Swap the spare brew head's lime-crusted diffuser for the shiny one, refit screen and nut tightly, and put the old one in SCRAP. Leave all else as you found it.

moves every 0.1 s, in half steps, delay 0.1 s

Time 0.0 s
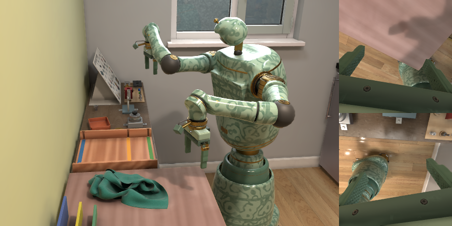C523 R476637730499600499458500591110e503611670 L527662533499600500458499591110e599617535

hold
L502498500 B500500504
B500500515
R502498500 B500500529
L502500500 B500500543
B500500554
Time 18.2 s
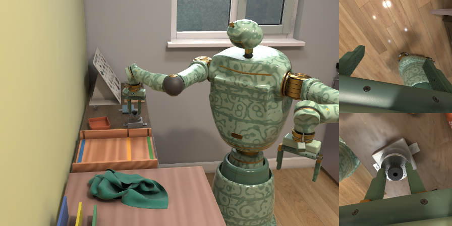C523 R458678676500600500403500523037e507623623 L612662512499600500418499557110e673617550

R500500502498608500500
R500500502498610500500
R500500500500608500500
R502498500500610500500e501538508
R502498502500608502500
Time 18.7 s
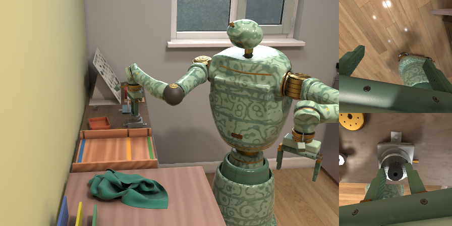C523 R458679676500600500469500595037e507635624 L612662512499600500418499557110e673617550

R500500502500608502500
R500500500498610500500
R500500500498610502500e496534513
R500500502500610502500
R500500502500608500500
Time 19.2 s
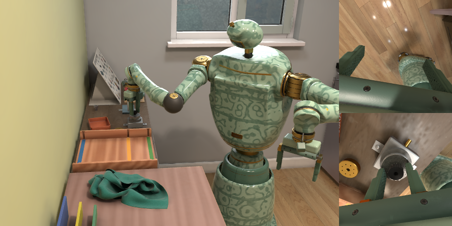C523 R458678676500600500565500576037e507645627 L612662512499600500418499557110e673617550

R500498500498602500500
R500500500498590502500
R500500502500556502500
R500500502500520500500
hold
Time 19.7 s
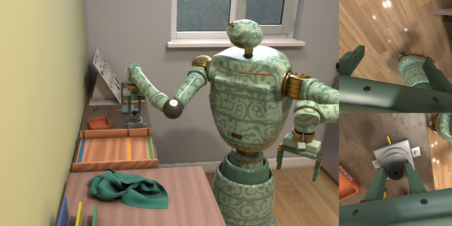C523 R458679676500600500600500503037e507653631 L612662512499600500418499557110e673617550

hold
R502498500500490500463
R502498500500476500500
R502498502500446500500
R500498502500414500500
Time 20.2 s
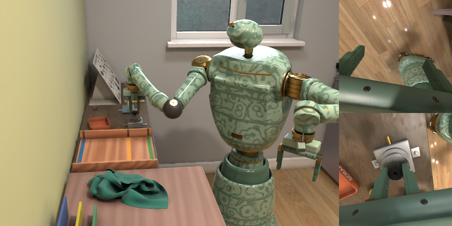C523 R458678676500600500600500510025e507653631 L612662512499600500418499557110e673617550

R500498502500398498500e501460482
R500498502500392498500
R500498500500392498500
R500498500500392498500
R500498500502390498500
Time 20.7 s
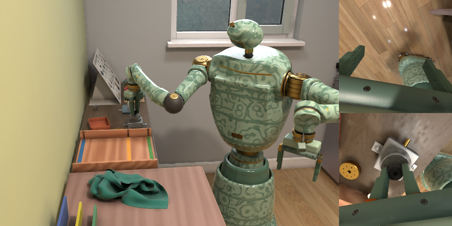C523 R458678676499600500553501585025e507644627 L612662512499600500418499557110e673617550

R500498500502390498500e500448486
R500498500502390498500
R500498500502390498500
R500498500502390498500
R500498500504390497500
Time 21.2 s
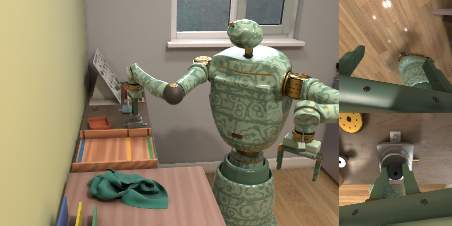C523 R458678676499600499455501589025e507631624 L612662512499600500418499557110e673617550

R500496500504392497500
R500496500502390500500e502452498
R500496500500392500500
R500496500502392500500
R500496500502390498500
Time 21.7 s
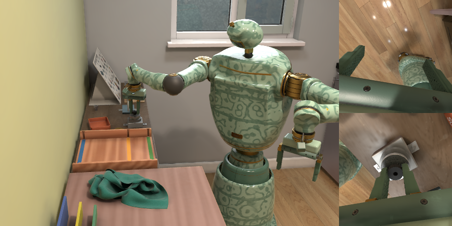C523 R458678676500600500400500509025e507620623 L612662512499600500418499557110e673617550

R500496500500390498500e497450505
R502496500500390498500
R502496500502390498500
R502496500502390498500
R502496502502390498500e498448512
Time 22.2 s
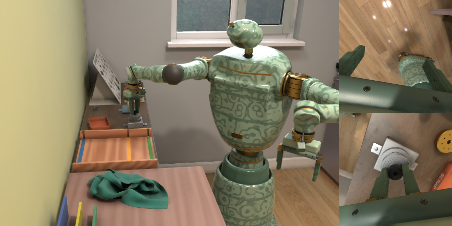C523 R458678676499600500441499419025e506609624 L612662512499600500418499557110e673617550

R502496502502392498500
R502496502502390498500
R502496502502388498500
R502494502502392498500
R502494502502398498500
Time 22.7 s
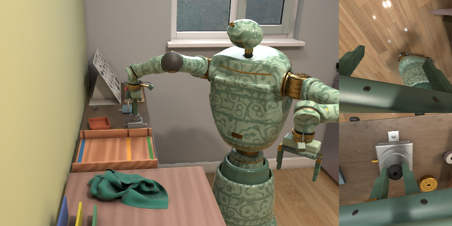C523 R458678676499600499538499408025e505596629 L612662512499600500418499557110e673617550

R502494502502410500500
R502494502502444500500
hold
hold
R502494502502500500500
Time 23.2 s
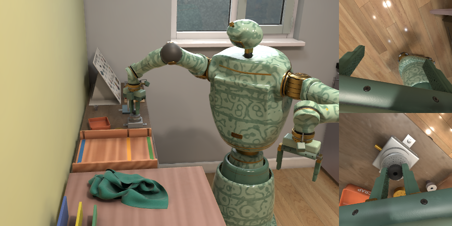C523 R458678676500600499586500449025e504589632 L612662512499600500418499557110e673617550

R502494502502502500512
R502496502502510500500
R502498502502522500500
R500502502500554500500e502518489
R500502500500586500500
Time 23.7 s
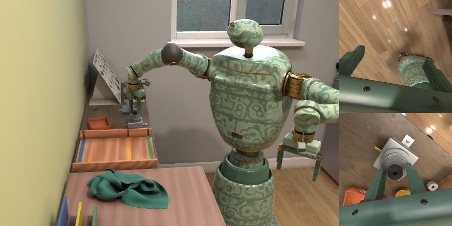C523 R458677676500600500581500442037e505590631 L612662512499600500418499557110e673617550

R500502500500602500500
R500502502500608502500
R500502502500610502500
R500500500500610502500
R500500500500610500500e502538489
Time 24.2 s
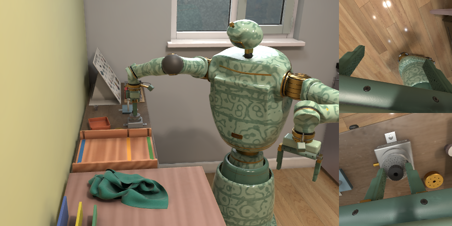C523 R458678676500600500504500400037e506601626 L612662512499600500418499557110e673617550

R500500502500610500500
R500500502500610502500
R500500500500610502500
R500500500498608500500
R500500502498608500500
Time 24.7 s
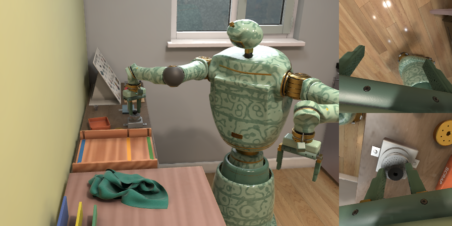C523 R458678676500600500416500445037e507613623 L612662512499600500418499557110e673617550

R500498502500610502500e502538498
R500498500500610502500
R500500500500610500500
R500500502500608500500
R500500502500610500500
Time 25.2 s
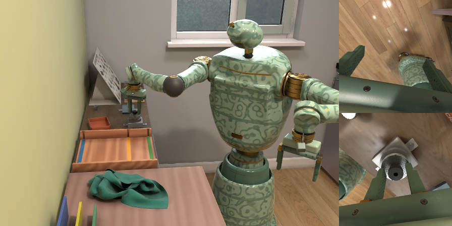C523 R458678676500600500409500542037e507624623 L612662512499600500418499557110e673617550

R502500502498608502500e501536506
R500500500498610502500
R500498502500610500500
R500500502500608500500
R500500500498610502500
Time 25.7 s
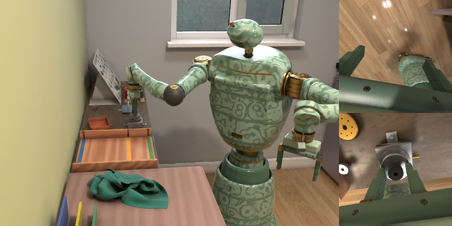C523 R458678676500600500489500599037e508635624 L612662512499600500418499557110e673617550

R502500500498610502500
R502500502500608500500
R500500502500608500500
R500500502498608500500e496530515
R500498502498604502500
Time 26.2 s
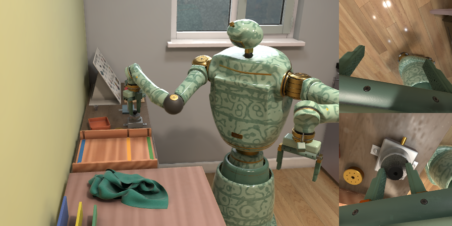C523 R458678676500600501579500561037e507647628 L612662512499600500418499557110e673617550

R500498500500590502500
R500500500500554500500
hold
hold
R502500502500500500500
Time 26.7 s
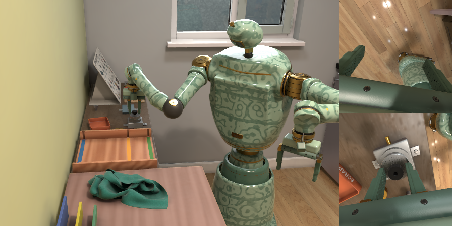C523 R458678676500600500600500502037e507652631 L612662512499600500418499557110e673617550

hold
hold
R500498500500490500463
R500498500500476500500
R500498502500446500500
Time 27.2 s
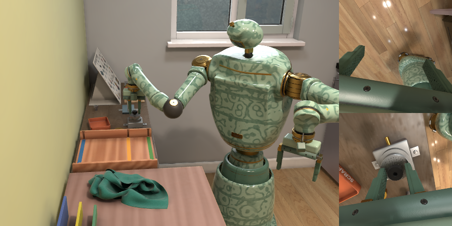C523 R458678676500600500600500505025e507652631 L612662512499600500418499557110e673617550

R500498502500416500500
R500498502500404498500e499460480
R500496500500404498500
R500496500500406498500
R500498500500408500500
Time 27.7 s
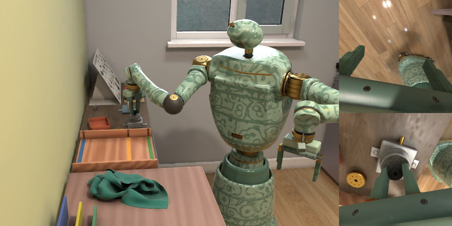C523 R458678676500600500572500569025e507645627 L612662512499600500418499557110e673617550

R500498502500408500500
R500498502500410500500
R500498500500408498500e500458490
R500498500500408498500
R500496500500408500500
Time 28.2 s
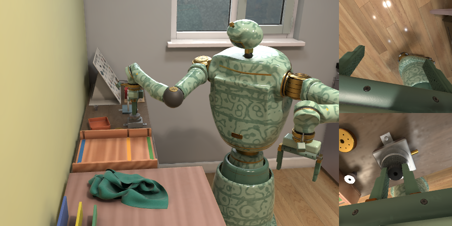C523 R458678676500600500494500600025e507635624 L612662512499600500418499557110e673617550

R500498500500408500500
R502498502502408500500
R500498502500414500500e501462496
R500498502500446500500
R500498502500480500500
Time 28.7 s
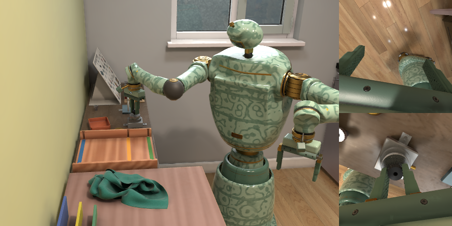C523 R458678676500600500421500562025e507625623 L612662512499600500418499557110e673617550

hold
hold
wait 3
R502498502
hold
hold
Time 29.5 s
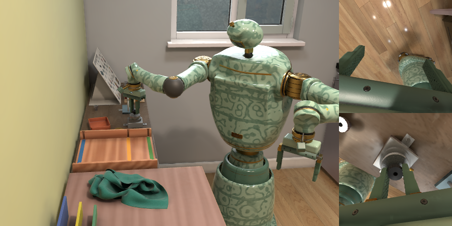C523 R458677676500600500416500555025e507624623 L612662512499600500418499557110e673617550

hold
R500494502
R500488502
R500480500
R498472502
R492470511
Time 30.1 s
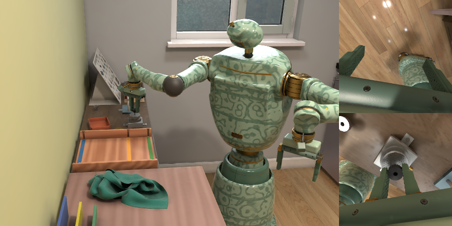C523 R458675676500600500416500555025e507622623 L612662512499600500418499557110e673617550

R482474525500502500500
R465490546500504500500
R452506565500506500500
R445520574
R449532571500504502500e434522557
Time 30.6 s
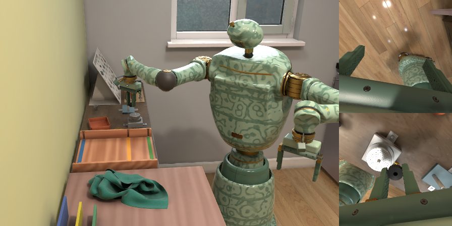C523 R451671685500600500418501557025e497619630 L612662512499600500418499557110e673617550

R464554552500504502500e458540541
R479576532e478560528
R490578514
R497568505
R500546502
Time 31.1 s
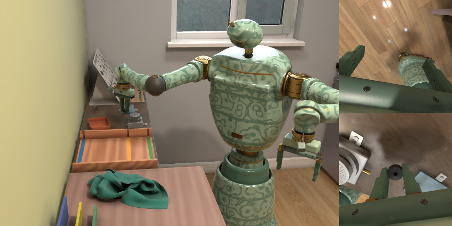C523 R443686697501600500419501559025e487630640 L612662512499600500418499557110e673617550

R502528502
R502512502
hold
hold
hold
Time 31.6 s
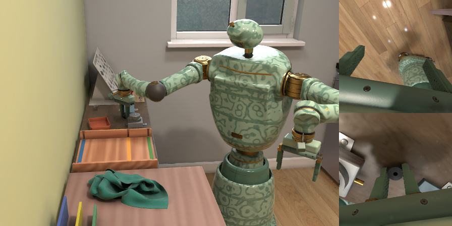C523 R443693697500600500419500559025e487636641 L612662512499600500418499557110e673617550

R500500500500502500515
hold
hold
hold
R502492500
R502478500
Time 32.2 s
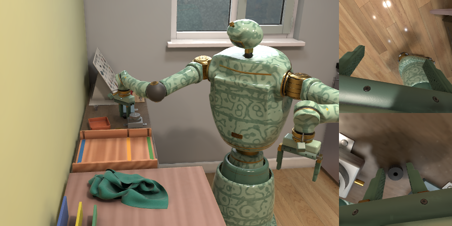C523 R443693697500600500420500559040e487636641 L612662512499600500418499557110e673617550

R500458500
R500432500
R505424495
R514428484500502500500
R528448463500504500533
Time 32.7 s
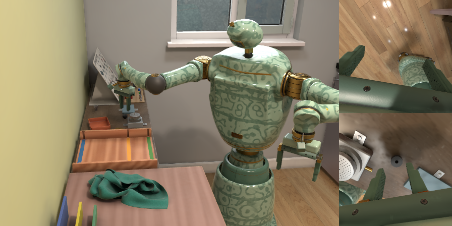C523 R443679696500600500420500560040e487626639 L612662512499600500418499557110e673617550

R543472442500508500500
R552492431500510500500
R555500428500510498500e572504446
R547512442500508498500e562510458
R530530463
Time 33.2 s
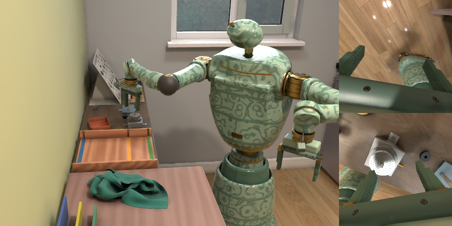C523 R455674680499600500424499566073e501622627 L612662512499600500418499557110e673617550

R515540481500502498500
R505536493
R502524500
hold
hold
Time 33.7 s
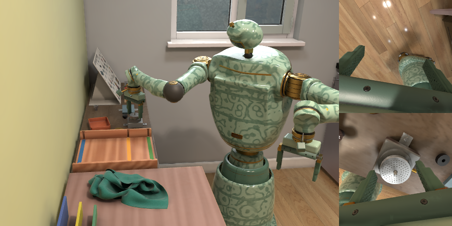C523 R458682676500600500426500567073e507630623 L612662512499600500418499557110e673617550

hold
R500500502500500502460
R500500502500500502460
R500498500500500500460
R500498500500500500490
R500496500500500500490
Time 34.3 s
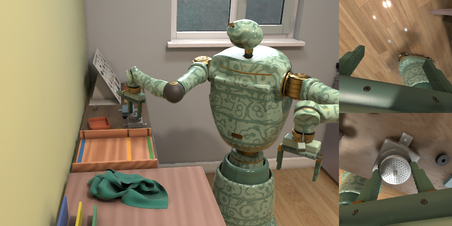C523 R458682676500600500426500567054e508630623 L612662512499600500418499557110e673617550

R500488502500500500490
R500476502
R500466502
R492462503
R479464505
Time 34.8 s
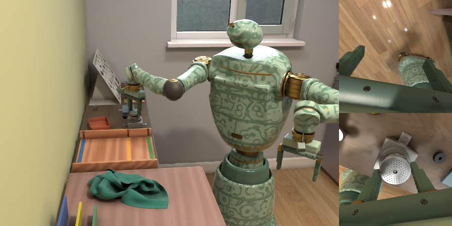C523 R458677676500600500426500567054e507626623 L612662512499600500418499557110e673617550

R456476513
R429494522
R413508524
R409516527e436514553
R423534523e449526549
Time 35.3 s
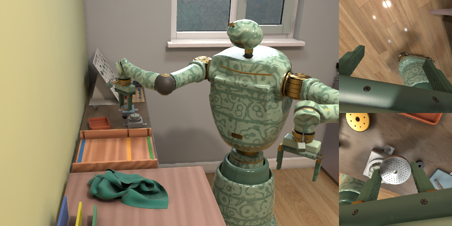C523 R444673680501600501425500567054e496624630 L612662512499600500418499557110e673617550

R448562516
R473578508
R490574504
R500560500
R502538502
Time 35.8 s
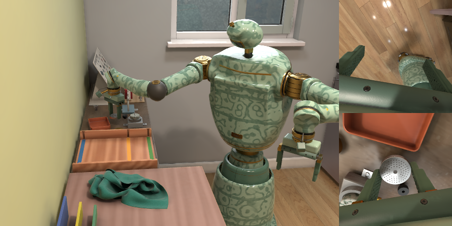C523 R432689683500600500425500567054e489635639 L612662512499600500418499557110e673617550

R502518502
hold
hold
R500500500
hold
R500500502498500500515
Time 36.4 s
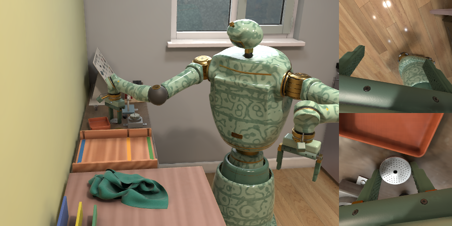C523 R432694683500600500426500567054e489640640 L612662512499600500418499557110e673617550

hold
hold
hold
R502490500
R502476500
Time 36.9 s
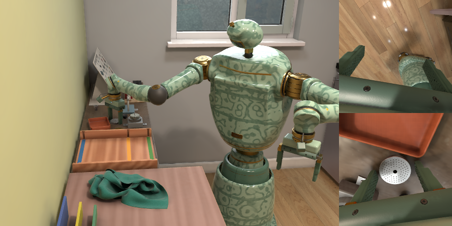C523 R432694683500600500426500567069e489640640 L612662512499600500418499557110e673617550

R500454500
R500428500
R510416498502502500500
R529426493500506500500
R554450485500510500496
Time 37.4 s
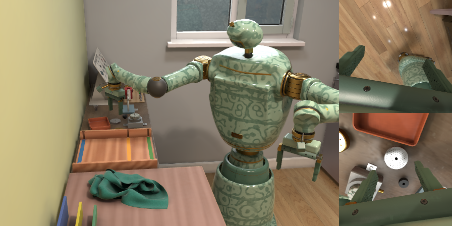C523 R433678683499600500426499568069e489630638 L612662512499600500418500557110e673617550

R579478477500514498500
R591496475500516498500e562492447
R591504475500518498500e567498451
R572516480502514498500
R545532491502508498500
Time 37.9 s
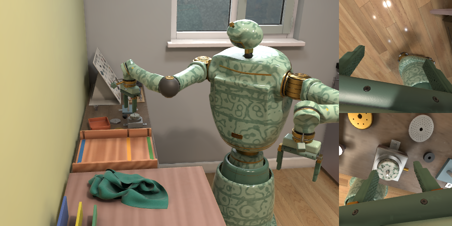C523 R454674677499600500436500577065e502625626 L612662512499600500418499557110e673617550

R522544497500504498500
R508540499
R502528500
R500512502
hold
